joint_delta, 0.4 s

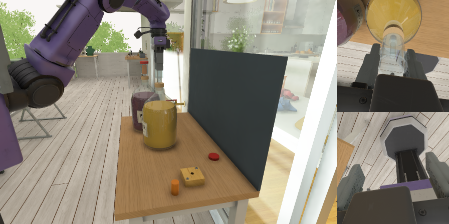R joints 140 7 83 86 100 116 -141, 353 67 435, 0 0 -100, 0 -100 0, 94. L joints 154 27 -104 79 62 -99 -30, 76 724 372, 0 0 -100, 75 -66 0, 38. Torso joints 681. Base. Camera 619 62 474, -56 75 -34, 80 60 0

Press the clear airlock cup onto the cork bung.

R500498500498500501500500 L489507512523495537477490 B500500500
